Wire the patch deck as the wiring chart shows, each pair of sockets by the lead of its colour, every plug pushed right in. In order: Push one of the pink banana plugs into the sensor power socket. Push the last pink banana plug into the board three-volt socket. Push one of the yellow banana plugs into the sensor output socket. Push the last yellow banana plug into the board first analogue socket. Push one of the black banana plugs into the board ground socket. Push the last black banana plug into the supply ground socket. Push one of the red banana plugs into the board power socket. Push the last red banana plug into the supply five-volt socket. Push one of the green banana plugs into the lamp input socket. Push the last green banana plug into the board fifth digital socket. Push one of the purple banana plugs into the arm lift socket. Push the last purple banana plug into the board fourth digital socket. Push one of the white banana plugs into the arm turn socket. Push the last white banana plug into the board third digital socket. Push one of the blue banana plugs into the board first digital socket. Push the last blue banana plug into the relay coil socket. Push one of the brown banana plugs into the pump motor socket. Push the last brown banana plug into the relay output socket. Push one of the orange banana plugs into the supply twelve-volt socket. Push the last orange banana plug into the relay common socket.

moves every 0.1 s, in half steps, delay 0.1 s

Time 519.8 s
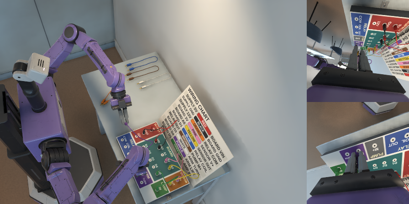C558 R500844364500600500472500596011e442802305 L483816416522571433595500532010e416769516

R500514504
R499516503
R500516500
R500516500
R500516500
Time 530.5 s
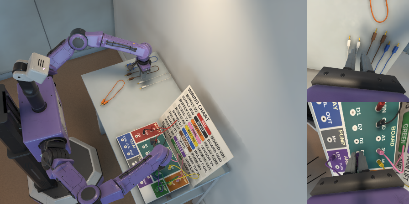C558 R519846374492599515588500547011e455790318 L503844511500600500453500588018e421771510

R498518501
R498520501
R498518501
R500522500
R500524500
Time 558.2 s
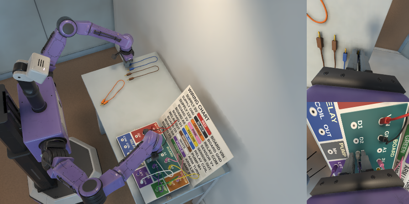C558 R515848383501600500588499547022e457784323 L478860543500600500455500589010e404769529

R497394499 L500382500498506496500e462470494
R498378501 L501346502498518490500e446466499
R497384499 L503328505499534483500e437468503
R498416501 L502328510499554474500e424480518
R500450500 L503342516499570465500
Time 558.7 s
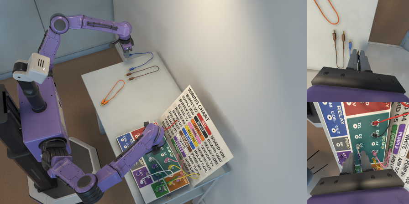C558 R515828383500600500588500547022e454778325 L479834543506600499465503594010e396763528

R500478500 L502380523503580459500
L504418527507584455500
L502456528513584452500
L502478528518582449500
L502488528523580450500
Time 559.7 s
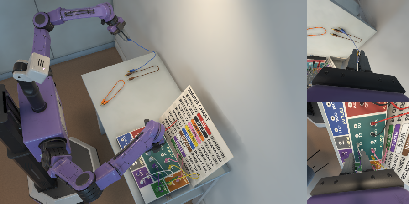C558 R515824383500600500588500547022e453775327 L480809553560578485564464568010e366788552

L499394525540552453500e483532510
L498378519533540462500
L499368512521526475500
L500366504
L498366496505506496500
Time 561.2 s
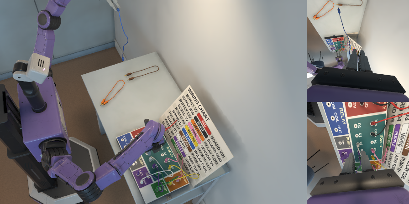C558 R515824383500600500588500547022e453775327 L469738530556573462581458541010e383760530

L448452361473516532500
L449474363473516532500
L448488367472516531500
L451496377473516528500e475498512
L455500391474514525500
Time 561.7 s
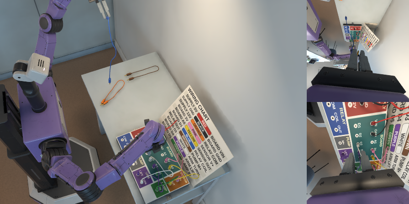C558 R515824383500600500588500547022e453776327 L459729502536575444591483537010e389754519

L464500413479510521500
L473500433484508517500
L481500456490506511500
L490502474
L495502489497502504500
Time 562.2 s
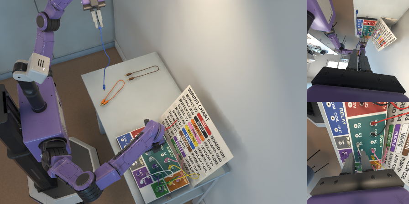C558 R515824383500600500588500547022e453775327 L453729487523571434595499532010e385754521

hold
hold
hold
hold
hold
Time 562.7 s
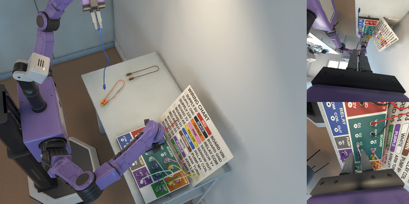C558 R515824383500600500588500547022e453775327 L452729486522571433595500531010e385754521

hold
hold
hold
hold
hold
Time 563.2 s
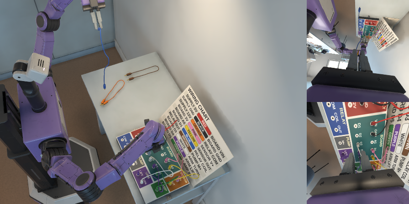C558 R515824383500600500588500547022e453775327 L452729486522571433595500531010e385754521

hold
hold
hold
hold
hold
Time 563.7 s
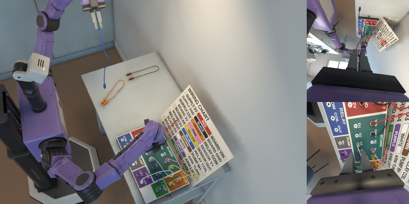C558 R515824383500600500588500547022e453775327 L452729486522571433595500531010e385754521

hold
hold
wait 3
L502508499
L503522496
L508548494
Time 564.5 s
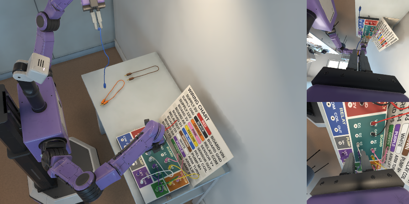C558 R515824383500600500588500547022e453775327 L452729486522571433595500531010e385754521

L513574494e472534558
L516602492e473552575
L520620491e479564583
L523632483e480564574
L524636471
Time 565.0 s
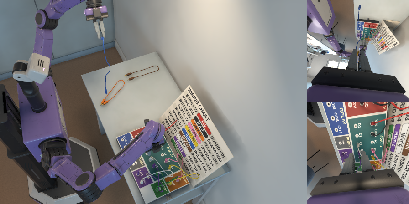C558 R515824383500600500588500547022e453775327 L455744485522571433595500531010e380761532

L527638450
L531640430
L535640406
L539640391
L540638379
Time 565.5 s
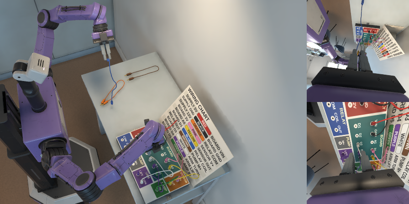C558 R515824383500600500588500547022e453775327 L461772475522571433595500531010e379769540

R498500501 L540638375
R493496508505502502500 L541636372e568496475
R478492519513504505500 L541632372e576488460
R450482544529508511500 L541618372e582484448
R422470568548510517500 L541598372
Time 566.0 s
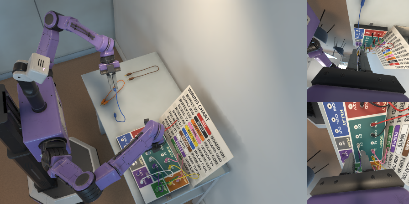C558 R514824384499600502588500547022e453775326 L469799450521571433595500531010e390768537

R392458595565514525500e474538444 L540582375
R375448610576516530500e472554436 L539572380
R370444614579516536500 L533568396
R376444607574516536500 L527566417
R400452587561512531500 L518550445
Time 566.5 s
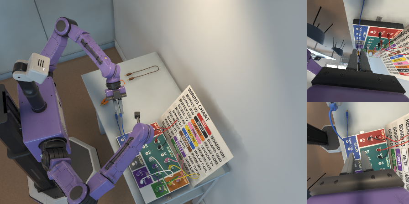C558 R495816402487590542593496537022e448782316 L477816426522571433595500531010e406765522

R428464563544508523500 L511532468
R457478536527504514500
hold
hold
hold
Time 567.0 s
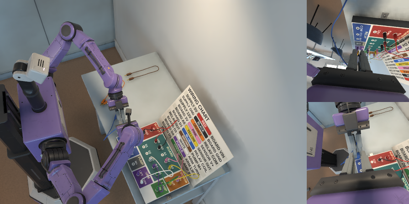C558 R481810414478571566595500531022e445789310 L479823419522571433595500531010e412766517

hold
hold
R501500502
hold
hold
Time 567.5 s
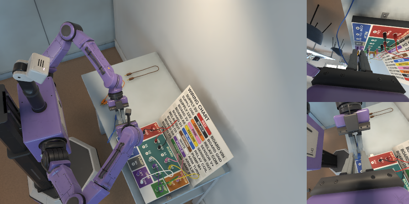C558 R480810414478571567595500531022e445790310 L479823419522571433595500531010e412766517

hold
hold
R498510501
R499522503
R498542505
R498554510
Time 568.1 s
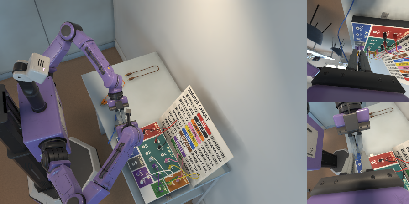C558 R480811414478571567595500531023e445790310 L479823419522571433595500531010e412766517

R497552512
R497540512
hold
R498510505502500499477
hold
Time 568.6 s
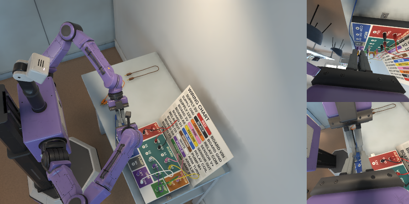C558 R480819416478571567595500531023e446792310 L479823419522571433595500531010e412766517

hold
hold
L500498500498500501515
L500498500498500501508
hold
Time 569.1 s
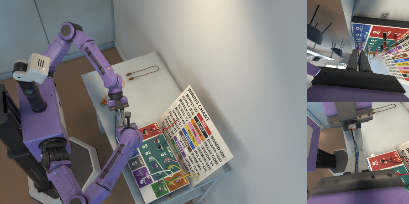C558 R480820416478570567595500531011e445792310 L479823419522571433595500531024e412766517

hold
hold
L495496509
L492492521502500499500
L484486545508500503500
L479486568518500505500
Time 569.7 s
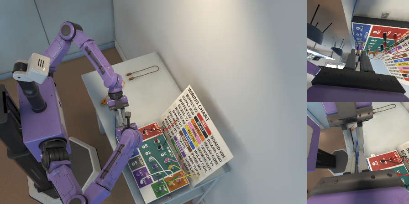C558 R480820416478570568595500531011e445792310 L479822420522571433595500531018e411766518

L471492584539500513500
L467504595558500519500
L466524600576500526500
L465544605584500529500
L467564599583500527500
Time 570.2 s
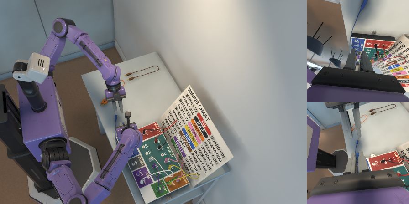C558 R480820416478570568595500531011e445792310 L473822435515587453595500531018e404759516

L472576591574500525500
L478572566555500518500
L487558542535500512500
L492536521519500507500
hold
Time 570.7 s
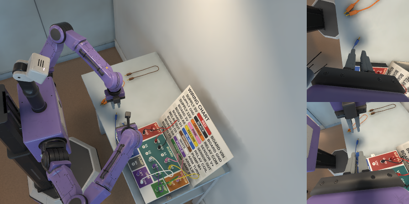C558 R480820416478570568595500531011e445792310 L468835451501600496595500531018e405754502

hold
L500502500502500499500
hold
L500500500
hold
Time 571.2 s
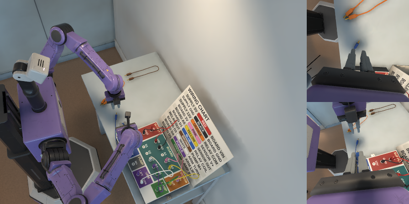C558 R480820416478570568595500531011e445792310 L468837452500600500595500531018e405754501

hold
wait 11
L500500500500510500500
L499504503500522500500
L498520505500542500500
L497544508500554500500e528530536
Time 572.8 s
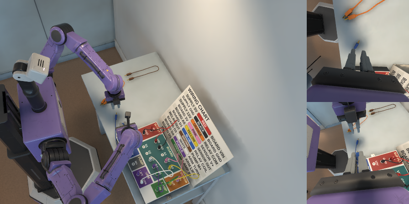C558 R480820416478570568595500531011e445792310 L468837452500600500596500527018e406754501

L499578507500552500500
L500604504500538500500
L498610501500522500500
L498598501
L498568501
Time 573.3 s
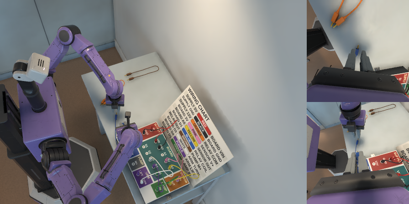C558 R480820416478570568595500531011e445792310 L468854453500600501600500497018e414762505

L498540501
hold
L500506500500500500482
hold
hold
